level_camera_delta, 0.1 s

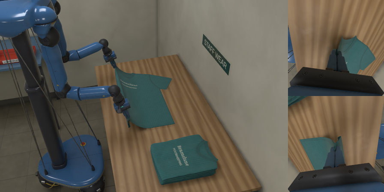R -151 1261 1415, 28 96 6, -94 29 -20, 5. L -283 1261 2026, 29 96 6, 93 -29 20, 7. Base. Camera 1389, -2 61 79, 100 3 0

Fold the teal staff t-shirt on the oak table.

R485513497500500500501 L485514497500500500501 B500500500
